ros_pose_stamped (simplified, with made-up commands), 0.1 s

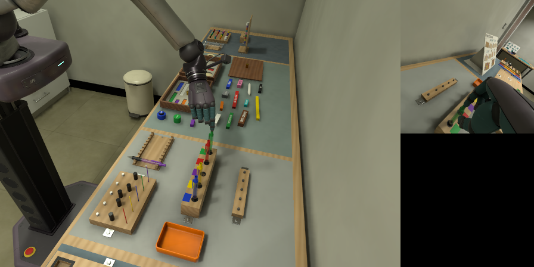R 652 86 155, 25 -12 -96, 35 -91 21, 9, tips 15 31 124, 15 65 126, 7 44 74, -10 40 66, -22 39 59. Base. Camera 752 -544 649, -16 75 -64, 97 25 5
pose: {position: {x: 0.6524, y: 0.0864, z: 0.1548}, orientation: {x: 0.972, y: 0.190, z: 0.111, w: 0.085}}
gripper: {position: 0.0087}
thumb: {thumb_x: 0.0152, thumb_y: 0.0305, thumb_z: 0.1245}
index: {index_x: 0.0149, index_y: 0.0647, index_z: 0.1260}
middle: {middle_x: 0.0065, middle_y: 0.0438, middle_z: 0.0739}
ring: {ring_x: -0.0095, ring_y: 0.0398, ring_z: 0.0663}
little: {little_x: -0.0216, little_y: 0.0394, little_z: 0.0591}
base: {forward: 0.0000, left: 0.0000, turn_left: 0.000}

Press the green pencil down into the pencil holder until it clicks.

pose: {position: {x: 0.6335, y: 0.0746, z: 0.1661}, orientation: {x: 0.986, y: 0.136, z: 0.082, w: 0.053}}
gripper: {position: 0.0059}
thumb: {thumb_x: 0.0150, thumb_y: 0.0307, thumb_z: 0.1245}
index: {index_x: 0.0154, index_y: 0.0589, index_z: 0.1250}
middle: {middle_x: 0.0065, middle_y: 0.0439, middle_z: 0.0734}
ring: {ring_x: -0.0095, ring_y: 0.0398, ring_z: 0.0664}
little: {little_x: -0.0215, little_y: 0.0394, little_z: 0.0592}
base: {forward: 0.0000, left: -0.0001, turn_left: 0.000}
